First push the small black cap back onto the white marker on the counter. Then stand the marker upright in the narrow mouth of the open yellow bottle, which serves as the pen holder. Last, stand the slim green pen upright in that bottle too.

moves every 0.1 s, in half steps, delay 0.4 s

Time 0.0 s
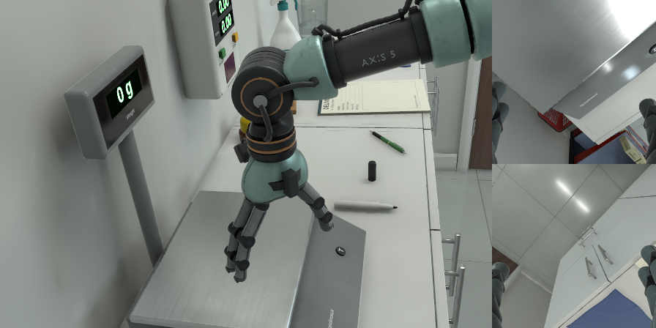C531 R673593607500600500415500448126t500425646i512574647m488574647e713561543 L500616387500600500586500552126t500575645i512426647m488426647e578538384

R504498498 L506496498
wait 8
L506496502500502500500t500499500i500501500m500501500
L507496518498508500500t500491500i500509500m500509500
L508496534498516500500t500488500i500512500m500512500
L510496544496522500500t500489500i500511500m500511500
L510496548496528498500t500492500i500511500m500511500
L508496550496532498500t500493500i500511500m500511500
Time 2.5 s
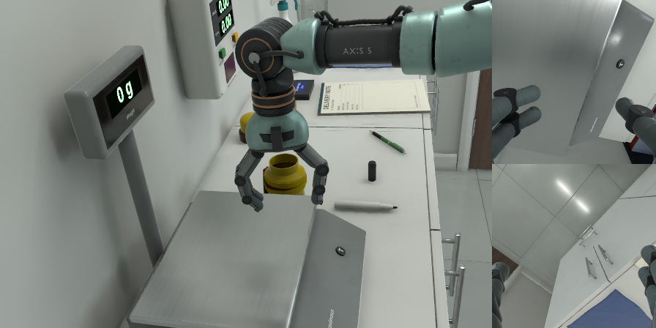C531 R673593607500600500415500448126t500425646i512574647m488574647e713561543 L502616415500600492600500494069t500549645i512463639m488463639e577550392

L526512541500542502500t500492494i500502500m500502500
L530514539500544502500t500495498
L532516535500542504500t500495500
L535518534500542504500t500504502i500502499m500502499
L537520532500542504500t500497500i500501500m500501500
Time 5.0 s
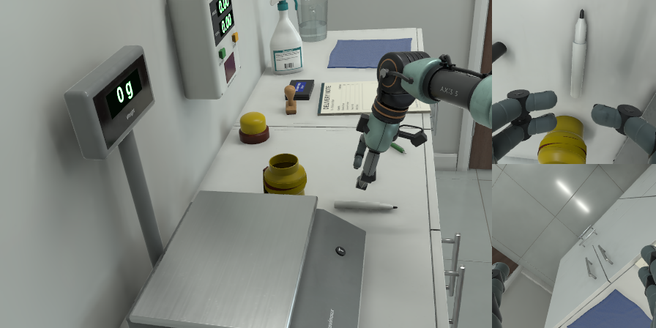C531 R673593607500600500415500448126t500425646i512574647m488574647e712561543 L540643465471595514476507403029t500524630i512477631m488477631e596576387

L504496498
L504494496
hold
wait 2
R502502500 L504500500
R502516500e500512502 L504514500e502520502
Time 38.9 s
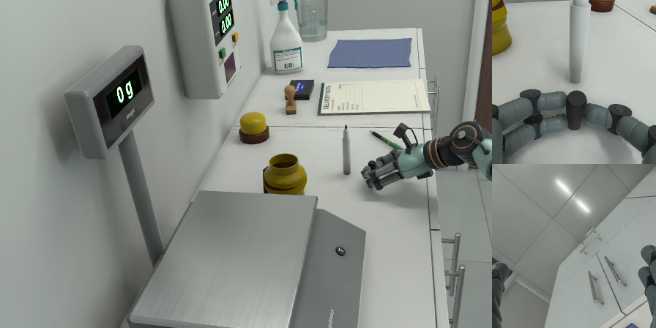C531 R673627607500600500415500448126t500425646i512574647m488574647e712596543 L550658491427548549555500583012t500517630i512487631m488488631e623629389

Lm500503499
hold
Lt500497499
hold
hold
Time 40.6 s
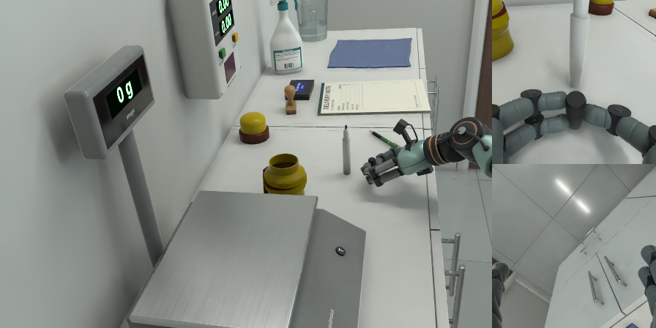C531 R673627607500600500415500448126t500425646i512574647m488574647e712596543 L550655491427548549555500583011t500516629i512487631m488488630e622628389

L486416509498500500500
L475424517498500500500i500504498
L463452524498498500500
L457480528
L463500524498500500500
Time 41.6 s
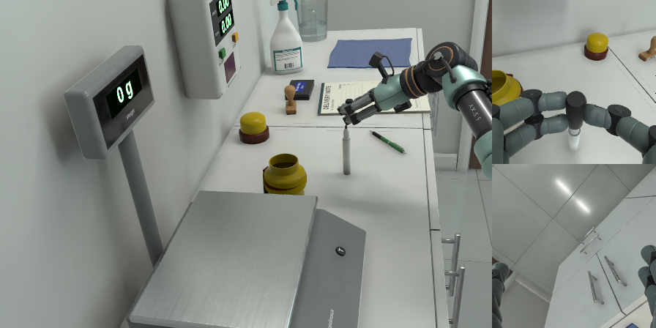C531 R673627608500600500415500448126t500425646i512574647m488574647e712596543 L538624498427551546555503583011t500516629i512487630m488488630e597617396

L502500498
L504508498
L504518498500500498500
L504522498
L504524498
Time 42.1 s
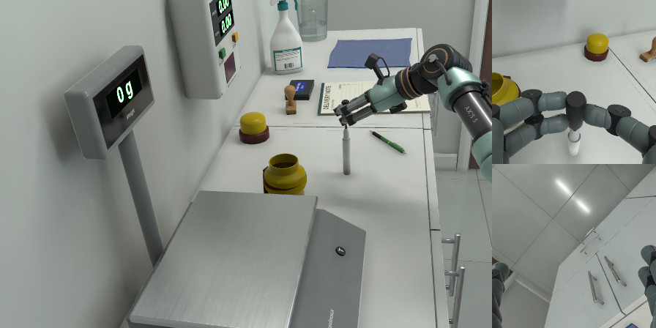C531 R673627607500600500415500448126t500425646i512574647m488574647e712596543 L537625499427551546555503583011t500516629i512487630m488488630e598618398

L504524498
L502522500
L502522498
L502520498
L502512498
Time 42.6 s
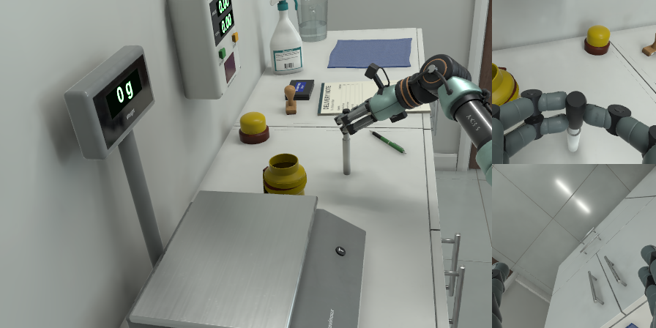C531 R673627607500600500415500448126t500425646i512574647m488574647e712596543 L538631499428552546555502583011t500516629i512487630m488488630e601620398

hold
hold
hold
hold
Lt500499500i500502499m500501500
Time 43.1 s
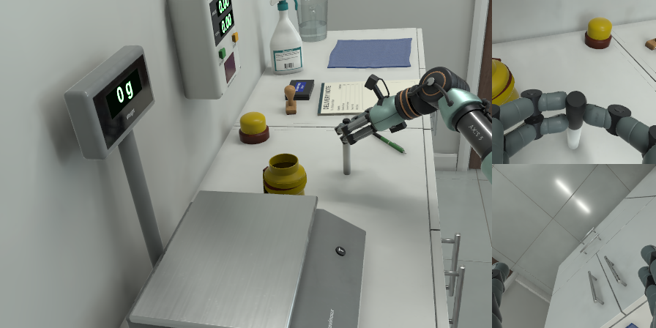C531 R673627607500600500415500448126t500425646i512574647m488574647e712596543 L538636499428551546555502583011t500516629i512487630m488488630e604623398

Lt500501500i500499500m500499500
Lt500502500i500498500m500498500
Lt500503500i500497500m500497500
Lt500504500i500496500m500495500
Lt500509501i500490500m500489500
Lm500490500
Li500493500
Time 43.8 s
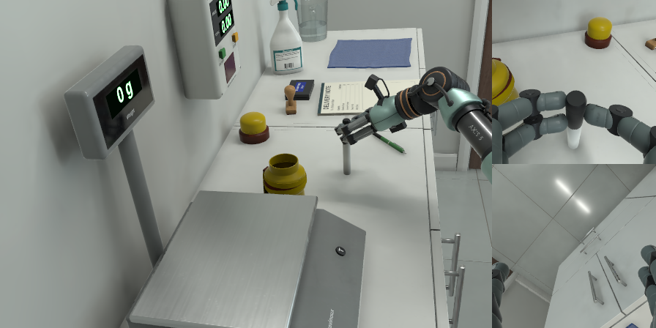C531 R673627607500600500415500448126t500425646i512574647m488574647e712596543 L538636499428551546555502583014t500517629i512486631m488487630e604623398

Lt500502500
hold
hold
hold
L502482498
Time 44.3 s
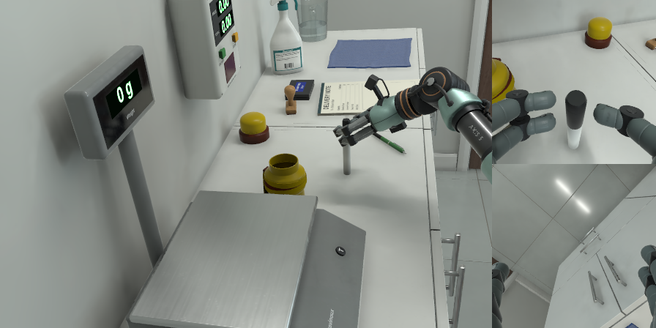C531 R673627607500600500415500448126t500425646i512574647m488574647e712596543 L538636499428551546555502583033t500526630i512476631m488476631e604623398

L502460498
L504444502504500502500
L508440508508502504500
L511458517506502504500
L515484523504500504500
L513496519
L508498508
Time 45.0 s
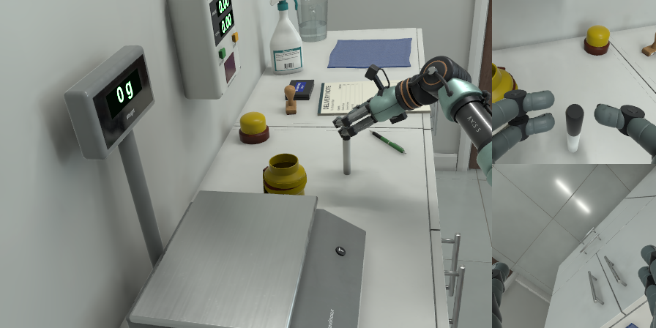C531 R673627607500600500415500448126t500425646i512574647m488574647e712596543 L538629499428550547555502583034t500527630i512475631m488475631e601620398

hold
hold
hold
hold
L502502498502500500500
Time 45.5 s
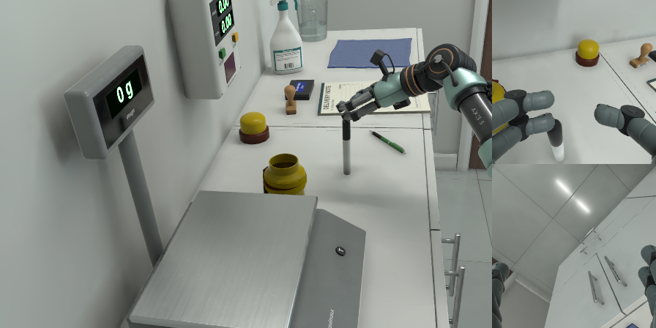C531 R673628608500600500415500448126t500425646i512574647m488574647e712596543 L540624504426547549556501583034t500527630i512475631m488475631e604624403

L500506498
L500508498
L502506498
L502506498
L500508498
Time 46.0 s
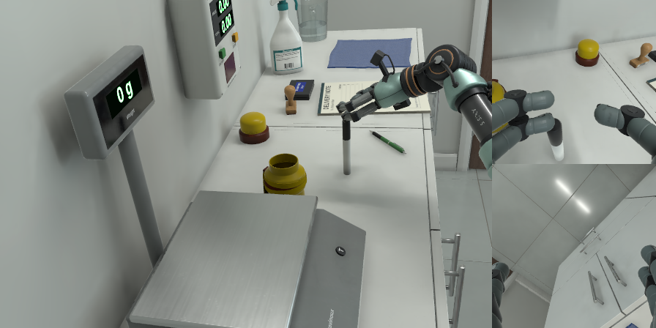C531 R673627607500600500415500448126t500425646i512574647m488574647e712596543 L540624504427547549556500583034t500527630i512475631m488475631e604624403

L500512498
L500514498m500499501
L498516498m500498502
L498518498
Lm500497503
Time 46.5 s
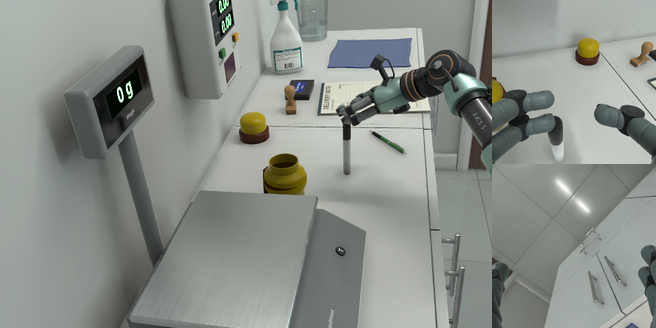C531 R673627607500600500415500448126t500425646i512574647m488574647e712596543 L540626504426546550556500583034t500527630i512475631m488476630e605624403

L498518498
Lm500496504
hold
L498518498
L498522498m500496505
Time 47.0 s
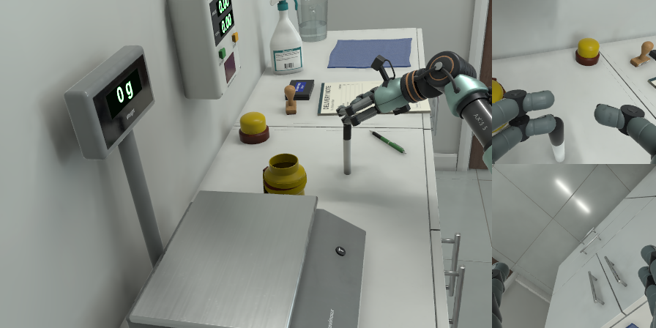C531 R674627607500600500415500448126t500425646i512574647m488574647e712596543 L540626504426545549556501583034t500527630i512475631m488477629e605625403

L496526498
L496528498m500495505
L496530498
hold
L496532496m500496505
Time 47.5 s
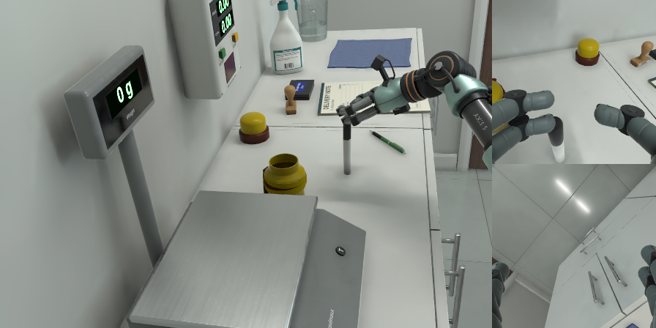C531 R674627607500600500415500448126t500425646i512574647m488574647e712596543 L540626504426545550556501583034t500527630i512475631m488476629e606625403

hold
hold
L494526496
L496522496
L496516496m500496505
L498512496
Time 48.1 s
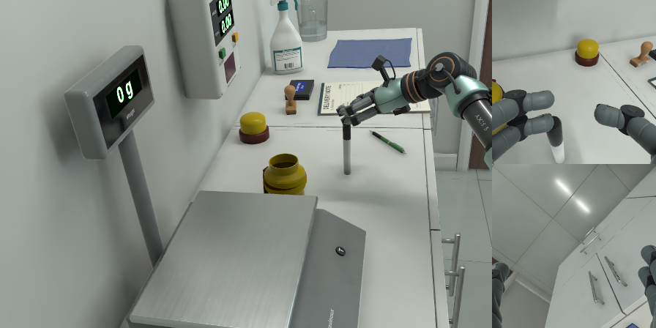C531 R674627607500600500415500448126t500425646i512574647m488574647e712595543 L540626504426545550556502583035t500527630i512475631m488475630e606626404

L498506496
L500502496
L500498496
L502494496
L502490496m500499500
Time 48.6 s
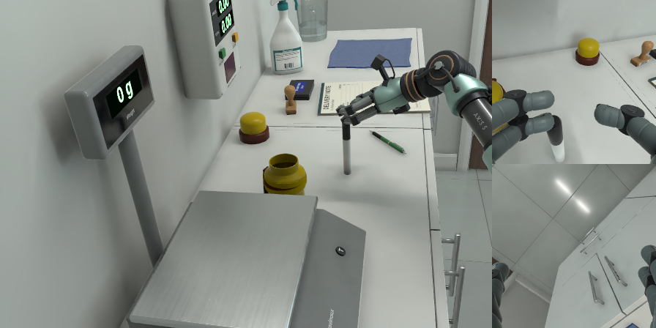C531 R674627607500600500415500448126t500425646i512574647m488574647e712596543 L540626504426546549556501583035t500527630i512475631m488475631e605625404

L500486494m500501499
L493490482502500502500m500503497
L487502469502500504500m500503497
L489528475504500506500
L497550488506500506500
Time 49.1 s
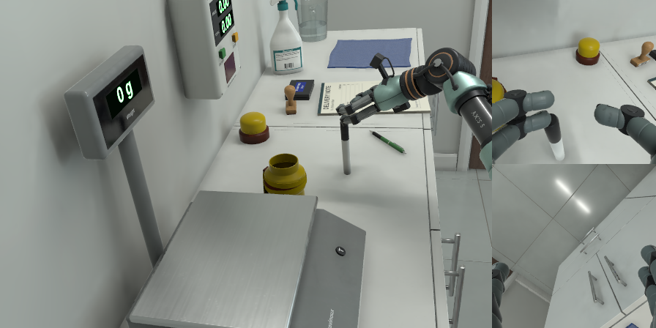C531 R673627607500600500415500448126t500425646i512574647m488574647e712596543 L540625504427547549556500583036t500527630i512475631m488471635e604624403

L502550498506500506500
L504538500
L504518500
L502504498500500502500
hold
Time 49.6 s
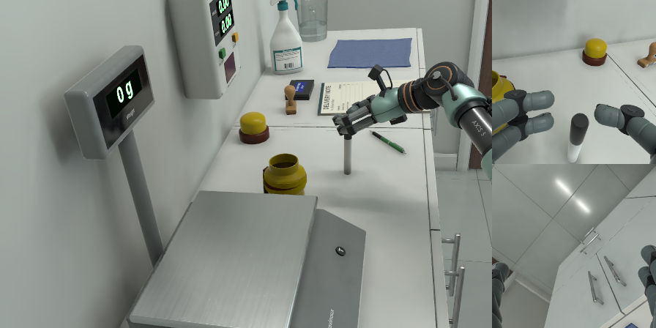C531 R673627607500600500415500448126t500425646i512574647m488574647e712596543 L537630499425543550556500583035t500527630i512475631m488474631e603621395

hold
hold
hold
hold
hold
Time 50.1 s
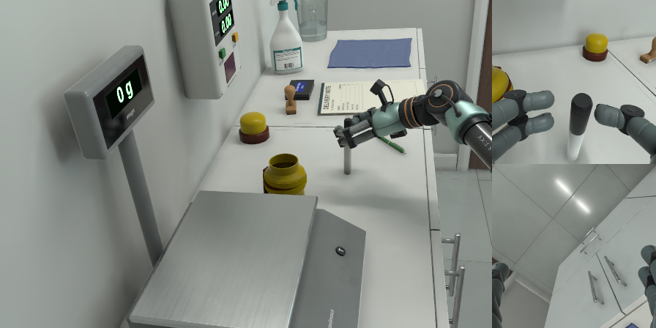C531 R673627607500600500415500448126t500425646i512574647m488574647e712596543 L537635499424540551556500583035t500527630i512475631m488475631e608624395

hold
hold
hold
hold
hold
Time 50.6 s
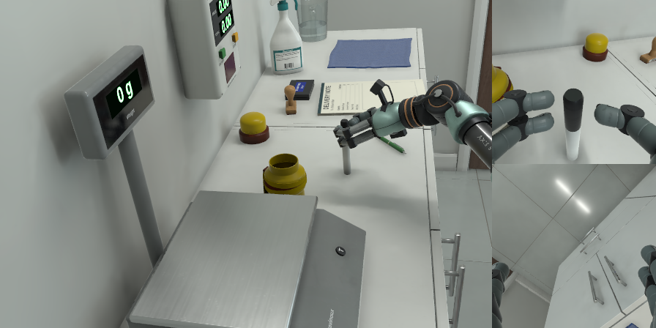C531 R673627607500600500415500448126t500425646i512574647m488574647e712596543 L537635499424540551556500583035t500527630i512475631m488475631e607624395

hold
hold
hold
hold
hold
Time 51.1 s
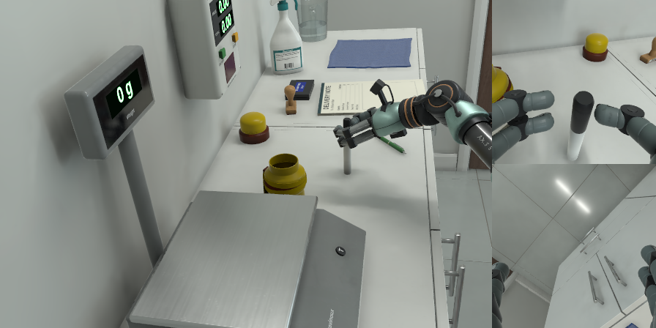C531 R673627607500600500415500448126t500425646i512574647m488574647e712596543 L537635499424540551556500583035t500527630i512475631m488475631e607624395

hold
hold
hold
hold
hold
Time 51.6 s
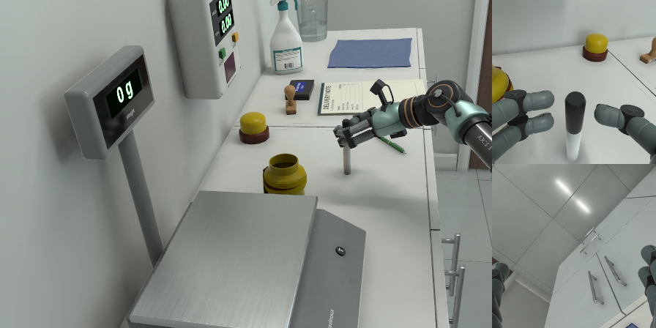C531 R673627607500600500415500448126t500425646i512574647m488574647e712596543 L537635499424540551556500583035t500527630i512475631m488475631e607624395

hold
hold
hold
hold
hold
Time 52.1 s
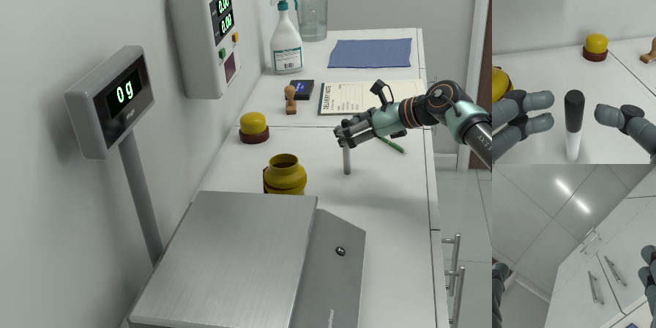C531 R673627607500600500415500448126t500425646i512574647m488574647e712596543 L537635499424540551556500583035t500527630i512475631m488475631e607624395

hold
hold
hold
hold
hold
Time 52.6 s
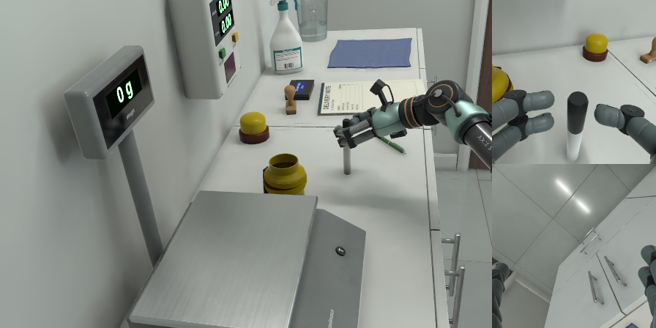C531 R673627607500600500415500448126t500425646i512574647m488574647e712596543 L537635499424540551556500583035t500527630i512475631m488475631e607624395

hold
hold
hold
hold
hold
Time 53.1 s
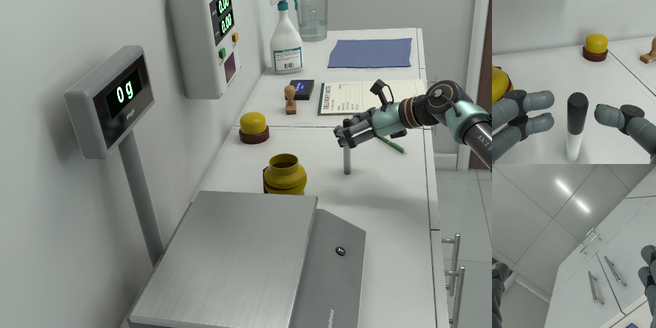C531 R673627607500600500415500448126t500425646i512574647m488574647e712596543 L537635499424540551556500583035t500527630i512475631m488475631e607624395

hold
hold
hold
hold
hold
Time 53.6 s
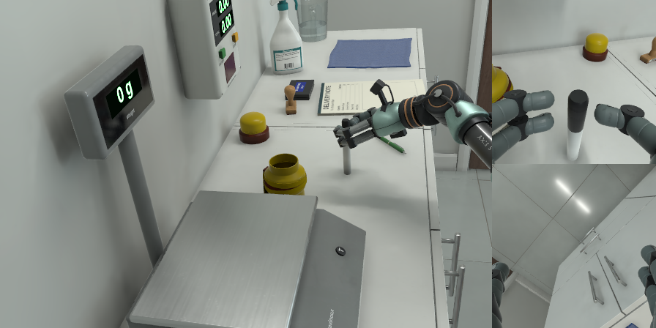C531 R673627607500600500415500448126t500425646i512574647m488574647e712596543 L537635499424540551556500583035t500527630i512475631m488475631e607624395

hold
hold
hold
hold
hold
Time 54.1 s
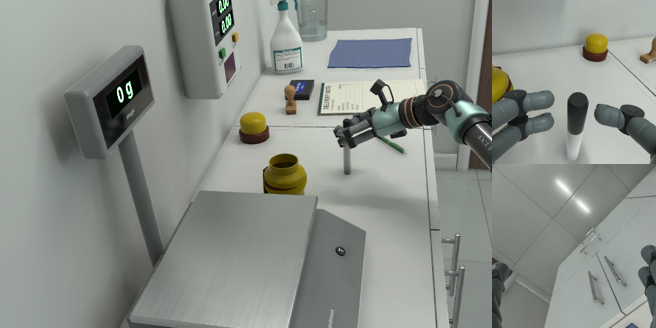C531 R673627607500600500415500448126t500425646i512574647m488574647e712596543 L537635499424540551556500583035t500527630i512475631m488475631e607624395

hold
L502498500t500496500i500504500m500505500
L502498502i500505500
Lt500496500i500505500m500506500
Lt500497500i500505500m500506500
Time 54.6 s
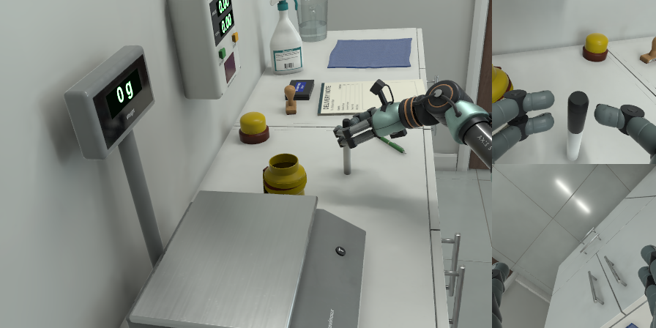C531 R673627607500600500415500448126t500425646i512574647m488574647e712596543 L537635499424540551556500583035t500527630i512475631m488475631e607624395

Lt500497500i500505500m500506500
L502496498500500498500t500497500i500505500m500506500
Lt500496500i500505500m500506500
Lt500496500i500505500m500506500
Lt500496499i500505500m500506499
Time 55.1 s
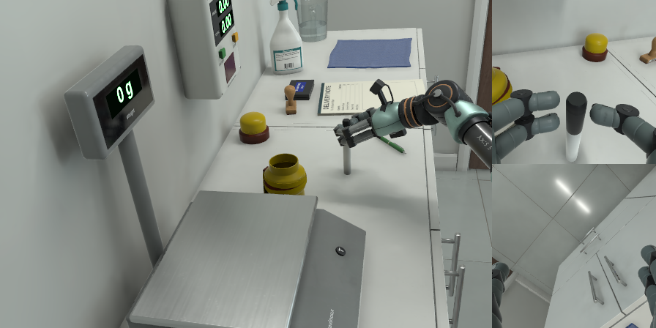C531 R673627607500600500415500448126t500425646i512574647m488574647e712596543 L537635500424540551556500583025t500522630i512480631m488481631e608624395

Lt500501499i500505500m500501499
Lt500501499i500505500
Lt500497498i500501499m500502498
Lt500495498m500504499
Lm500503499
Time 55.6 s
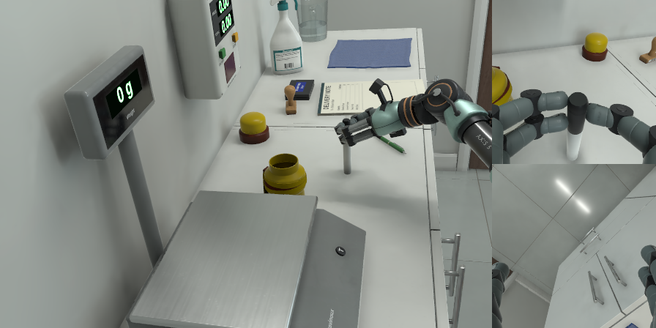C531 R673627607500600500415500448126t500425646i512574647m488574647e712596543 L537635500424541551556500583013t500518630i512487631m488488632e607624395

Li500502499m500503499
hold
Lt500497499
hold
hold
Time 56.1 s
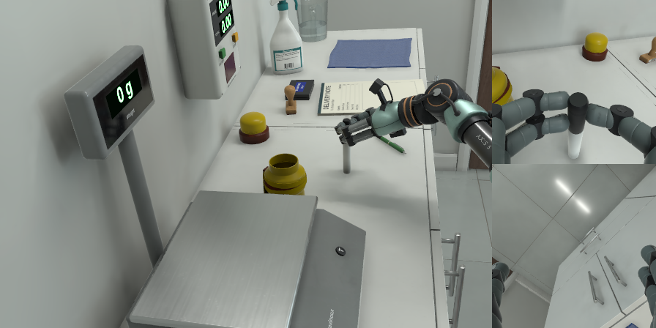C531 R673627607500600500415500448126t500425646i512574647m488574647e712596543 L537635500424541551556500583012t500518629i512488631m488489631e607624395

R502494498 L502494500
R502480498e500480502 L502480500e504486504
R502464498e500462502 L502464498e504468504
R504452498e500452502 L504452498e502458502
R504450498e498452502 L504448496e498458502
R502450498e498452504 L502448498e498458504
R502462498e500456500 L500460500e504464504
R502476498e500466500 L502476500e510474506
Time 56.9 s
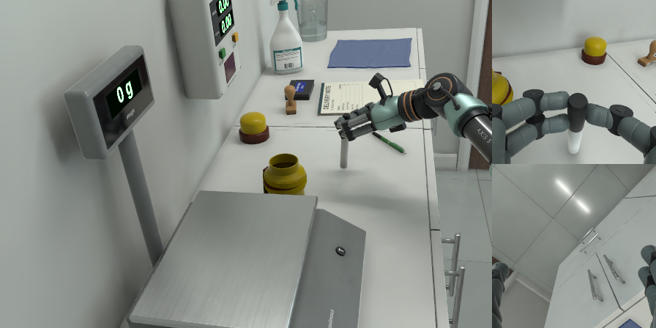C531 R673623608500600500415500448126t500425646i512574647m488574647e712592543 L537631500424541551556500583012t500518630i512489631m488489631e607620395

hold
hold
L502496498
R502496500
Li500502498m500504498
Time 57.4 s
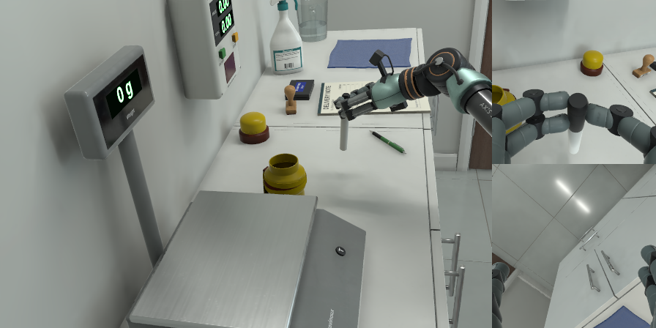C531 R673612607500600500415500448126t500425646i512574647m488574647e712581543 L537620500424541551556500583012t500518630i512489631m488489631e607609396

hold
L502482498500496502500
L500454498500490500500
L486436489498482500500
L467432477496474500500
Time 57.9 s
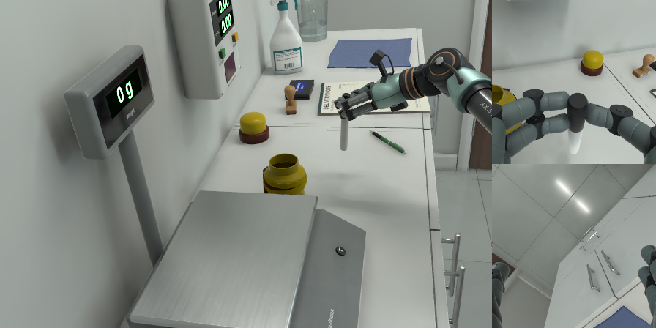C531 R673613607500600500415500448126t500425646i512574647m488574647e712581543 L537620500424541551556500583012t500518630i512489631m488489631e607609395

L448446462496470500500
L432468453498468500500
L426488447498472500500
L424494445498478500500
L430496447498486500500
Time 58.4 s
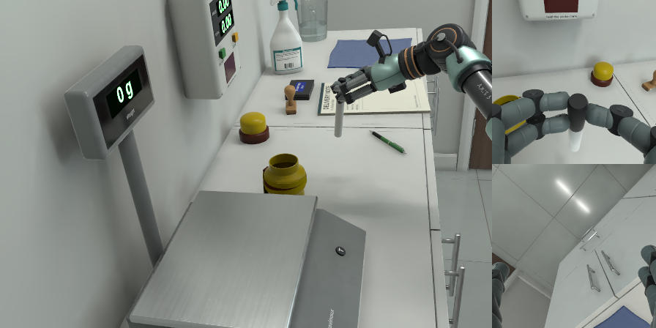C531 R673613608500600500415500448126t500425646i512574647m488574647e712581543 L533609497418542540545501589011t500518630i512489630m488489631e603608400

L438496453
L452500462
L465502470
L479500481
L492498492
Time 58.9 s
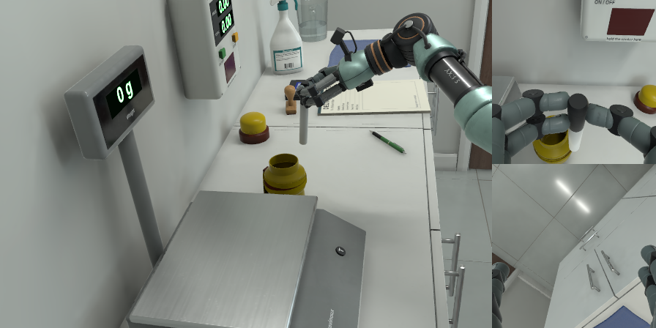C531 R673613607500600500415500448126t500425646i512574647m488574647e712581543 L513605483412543520524503597011t500518630i512489630m488489631e592597398

hold
hold
hold
hold
hold
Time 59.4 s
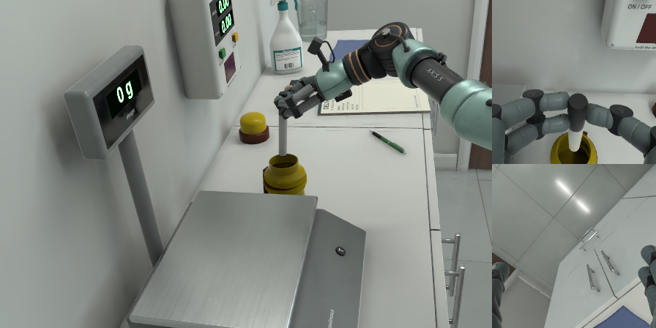C531 R673613607500600500415500448126t500425646i512574647m488574647e712581543 L504606477412543520523503597011t500518630i512489630m488489631e587588392

L506496498
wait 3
L506508502500498494500
L508524504499498488500
L508544504496500490500
L506558500
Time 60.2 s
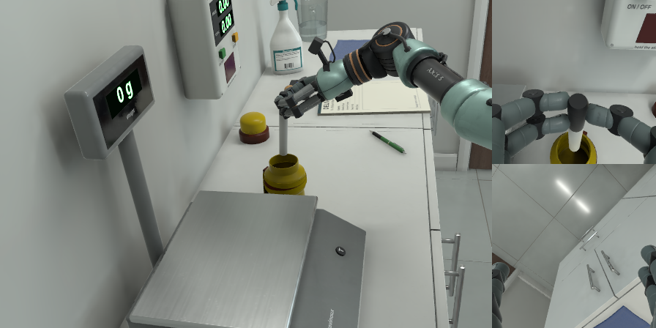C531 R673613607500600500415500448126t500425646i512574647m488574647e712581543 L504606477412543520523503597011t500518630i512489630m488489631e587588392

L504568498
L504570498
L504564498
L504554498500500500500
L504540500
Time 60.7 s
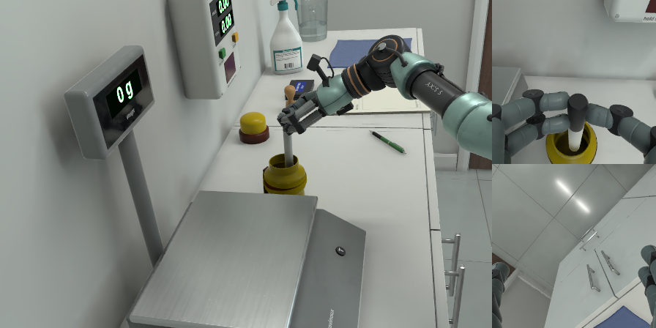C531 R673613608500600500415500448126t500425646i512574647m488574647e712581543 L505617478415549519523503597011t500518630i512489630m488489631e590594395

L502524500
L502512498
hold
hold
hold
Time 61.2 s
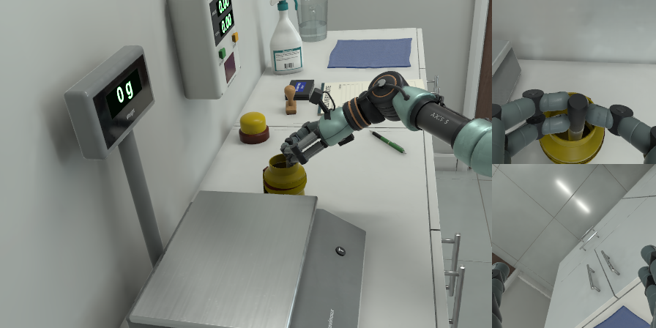C531 R673613607500600500415500448126t500425646i512574647m488574647e712581543 L505633478415549519523503597011t500518630i512489630m488489631e597603399

Lt500499500i500501500m500502499
Lt500499500i500501500m500501500
Lt500502500i500498500m500498500
Lt500503500i500497500m500497500
Lt500504500i500496500m500496500
Li500494500m500493500
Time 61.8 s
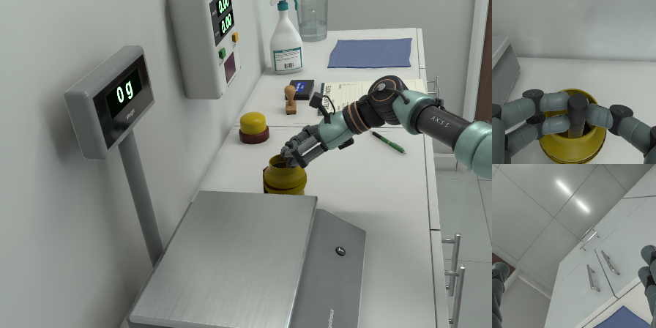C531 R673613607500600500415500448126t500425646i512574647m488574647e712581543 L505634478415549519523503597012t500518630i512489630m488489631e598604399

Lt500501500i500495500
Lt500499500
Li500498500m500498500
hold
hold
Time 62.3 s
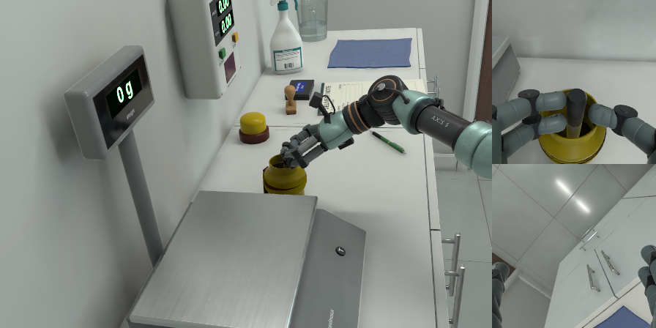C531 R673613607500600500415500448126t500425646i512574647m488574647e712581543 L505634478415549519523503597020t500522630i512484630m488485631e598604399

hold
L504484500498500498500
L508462500496498496500
L528446507490498492500
L559446515485500487500
L585456522481502481500
L601476526477502477500
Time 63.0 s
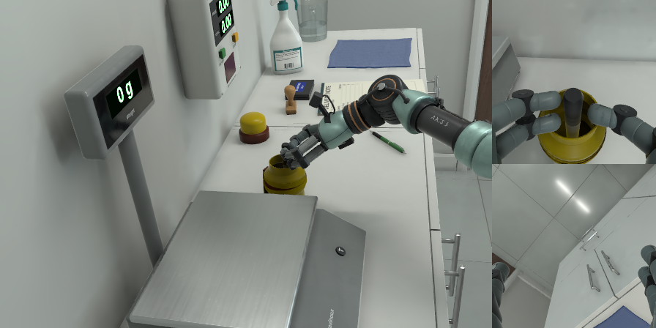C531 R673613607500600500415500448126t500425646i512574647m488574647e712581543 L505633478415549518523503597023t500521630i512481630m488481631e598603399

L605490529477506475500
L607498533475512471500
L600508540475516467500
L588518552478520465500
L575530565478526465500
